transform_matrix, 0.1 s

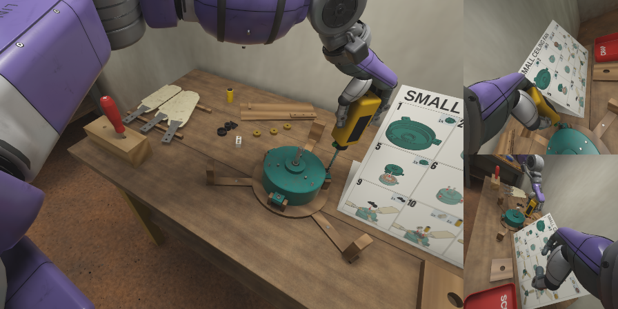R 462 -332 322, 0 0 -100, 61 79 0, 16, tips 17 25 106, 17 69 108, 6 44 74, -10 40 66. L 578 25 222, -3 -3 -100, -67 74 -1, 36, tips 17 -19 125, 21 -71 126, 4 -70 126, -12 -65 122. Base. Head 32 47. Camera 160 43 491, 58 36 -73, 53 -85 0
right matrix: -0.792 0.610 0.004 0.462 0.610 0.792 0.002 -0.332 -0.002 0.004 -1.000 0.322; gripper: 0.016; thumb: 0.017 0.025 0.106; index: 0.017 0.069 0.108; middle: 0.006 0.044 0.074; ring: -0.010 0.040 0.066
left matrix: -0.740 -0.672 -0.027 0.578 -0.672 0.740 -0.033 0.025 0.042 -0.006 -0.999 0.222; gripper: 0.036; thumb: 0.017 -0.019 0.125; index: 0.021 -0.071 0.126; middle: 0.004 -0.070 0.126; ring: -0.012 -0.065 0.122
base: 0.000 0.000 0.000
head: 0.564 0.819

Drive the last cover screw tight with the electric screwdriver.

right matrix: -0.792 0.610 0.003 0.463 0.610 0.792 0.002 -0.332 -0.002 0.004 -1.000 0.322; middle: 0.006 0.043 0.074
left matrix: -0.946 -0.321 -0.049 0.578 -0.321 0.947 -0.018 0.026 0.052 -0.001 -0.999 0.219; gripper: 0.021; thumb: 0.017 -0.046 0.118; index: 0.021 -0.055 0.121; middle: 0.005 -0.062 0.123; ring: -0.012 -0.063 0.121
